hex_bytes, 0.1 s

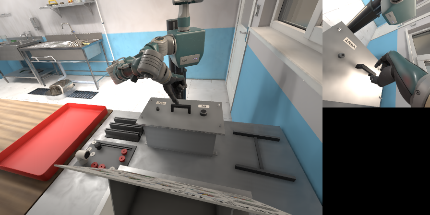R 43 349 544, 35 93 -13, 34 0 94, 17, tips 15 24 124, 15 69 126, 7 44 74, -10 40 66, -21 39 59. Base. Camera 587, -5 58 81, 100 9 0

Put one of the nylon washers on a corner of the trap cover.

8BC78079D86B7D08C9E3A80081C8008007E3800800800800800800800800800800800800800
